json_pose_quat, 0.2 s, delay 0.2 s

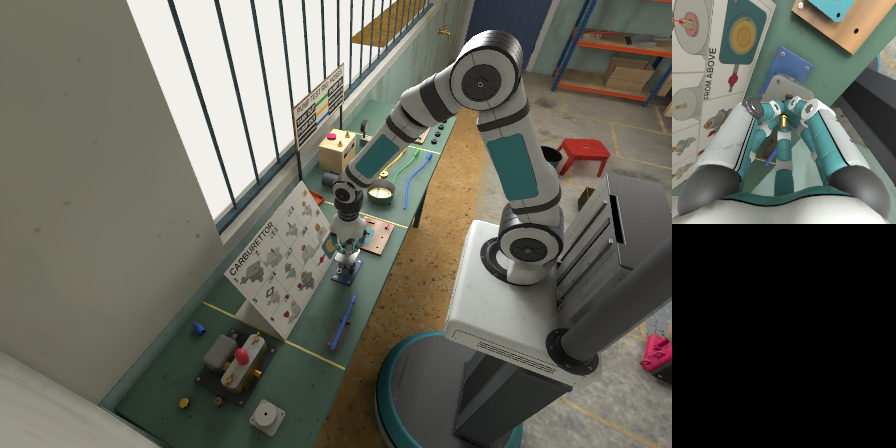R 479 -5 116, -1 1 -100, -89 46 1, 6, tips 0 -13 147, 11 -4 147, 6 8 148, -6 8 150, -11 -3 148. Base. Camera 236 612 935, 28 -62 -73, -91 -40 -1
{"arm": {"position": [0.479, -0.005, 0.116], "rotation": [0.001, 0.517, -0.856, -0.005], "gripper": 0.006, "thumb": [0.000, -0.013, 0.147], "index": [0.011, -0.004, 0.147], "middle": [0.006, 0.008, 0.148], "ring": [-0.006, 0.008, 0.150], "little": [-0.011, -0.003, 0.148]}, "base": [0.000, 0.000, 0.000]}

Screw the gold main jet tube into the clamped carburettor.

{"arm": {"position": [0.480, -0.005, 0.115], "rotation": [0.001, 0.119, -0.993, -0.005], "gripper": 0.000, "thumb": [0.000, 0.001, 0.139], "index": [-0.008, 0.003, 0.135], "middle": [-0.005, -0.007, 0.135], "ring": [0.005, -0.009, 0.134], "little": [0.007, 0.002, 0.135]}}
